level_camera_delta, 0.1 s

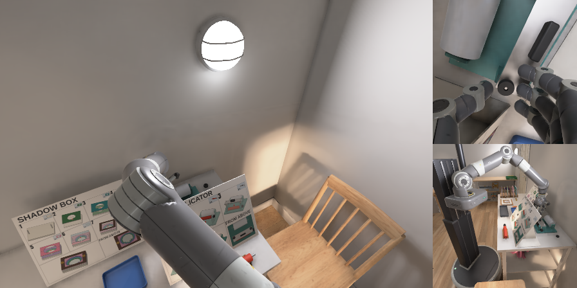R -229 843 556, 0 100 0, 77 0 -64, 34, tips 0 -29 176, 30 27 178, 0 28 178, -30 27 178. Base. Camera 938, 0 64 77, 100 0 0

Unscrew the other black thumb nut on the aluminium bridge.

R500500500500500500493t500507498i500497499m500496499r500497499 B500500500
